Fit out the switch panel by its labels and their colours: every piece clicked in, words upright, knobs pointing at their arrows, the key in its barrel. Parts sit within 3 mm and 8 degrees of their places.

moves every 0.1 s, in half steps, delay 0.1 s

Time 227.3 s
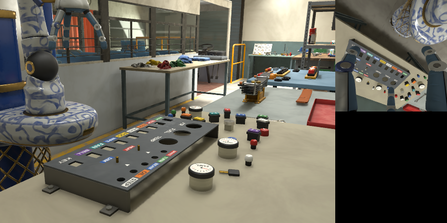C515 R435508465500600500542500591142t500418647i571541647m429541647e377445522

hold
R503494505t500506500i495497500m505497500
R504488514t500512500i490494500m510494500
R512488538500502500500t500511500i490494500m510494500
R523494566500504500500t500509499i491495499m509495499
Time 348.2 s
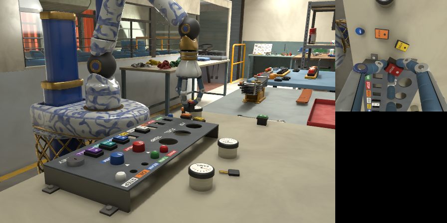C515 R519559507501600500564500423025t500481646i519511646m481511646e458448533

R412502415500456503500
R421502424498464501500
R436506438498474501500i488496495m510496496
R455512458500486503500
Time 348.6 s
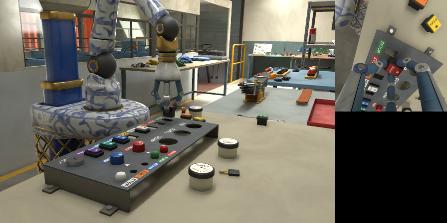C515 R499559488501600500586499449025t500481646i519511646m481511646e450446531

R474516474500494503500
R489512488
R497504495
hold
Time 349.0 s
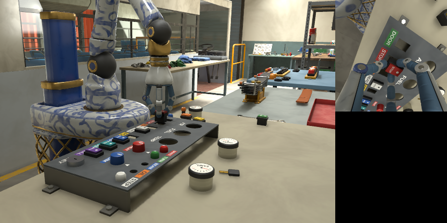C515 R494562483500600500588500453025t500481646i519511646m481511646e451447529

hold
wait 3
R497502502499498496500
R493502505497494492500t500506498m511497496
R493504505
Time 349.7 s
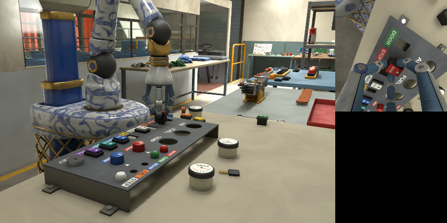C515 R494562483500600500588500453025t500481646i519511646m481511646e450447529

R498504501
R500508500
R500510500
R501510502502500499500
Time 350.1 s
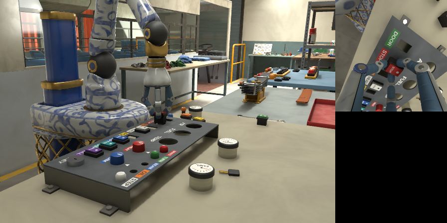C515 R493563484503600499589497455025t500482646i519511646m481512646e449446529

R500508500
R500506500
hold
hold
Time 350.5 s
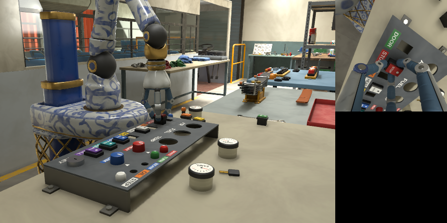C515 R493565484504600500589497455025t500482646i519512646m481511646e451447528

hold
R500504500
R500510500
R500512500
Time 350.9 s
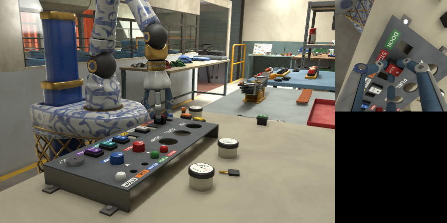C515 R493565484504600499589497455025t500482646i519512646m481511646e451447528

R500510500t500504498i491496496m509498496
Rt500501500i497499499m503499499
Rt500499500i501500500m499500500
Rt500499500i501501500m499501500
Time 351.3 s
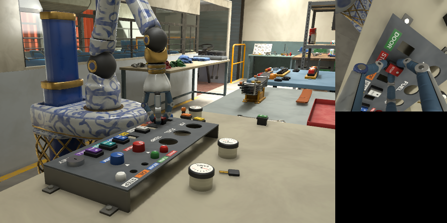C515 R493567484504600499589497455026t500481646i519512646m480512646e452447527

Rt500498500i501501500m499501500
Rt500498500i502501500m498501500
Rt500497500m498501500
hold
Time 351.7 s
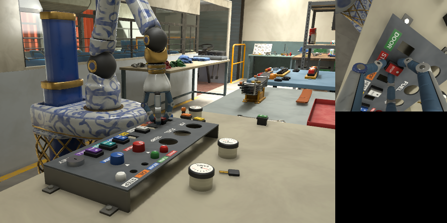C515 R493567484504600499589497455030t500479646i521513647m478512646e452447527

Rt500497500i500499500m500501500
Rt500497500i500499500m501500500
hold
R500490500
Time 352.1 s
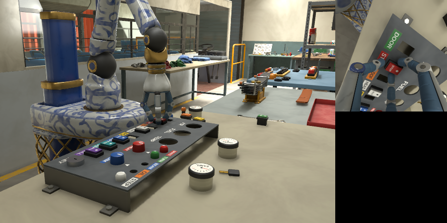C515 R493567484504600500589497455035t500475647i522513647m478513646e452447527

R502478499t500503500i498499500m502499500
R505476497501500504500t500509500i493496500m506496500
R511480495500500507500t500512500i490494500m510494500
R509488496t500511500i489494500m510494500
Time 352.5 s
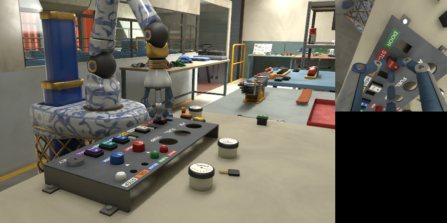C515 R494564483502600500589498455025t500480647i518510647m481511647e451447528

R503494498501500502500t500505500i495497500m504497500
R500500500t500503500i496498500m504497500
R500502500t500504499i495498498m504497498
R500502500t500501500i498499500m502499500
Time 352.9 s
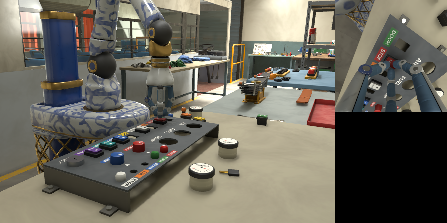C515 R495563483500600500589500455008t500489647i511506647m489506647e452447528

R500504500m501500500
R500512500
R500520500
R500526500
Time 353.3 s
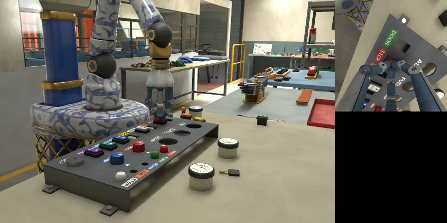C515 R495564483500600500589500455005t500489647i509505647m490506646e453447528

R500534500
R500534500
R500534500
Rt500503499i496497498m504497498
Rt500506498i492495496m508495496
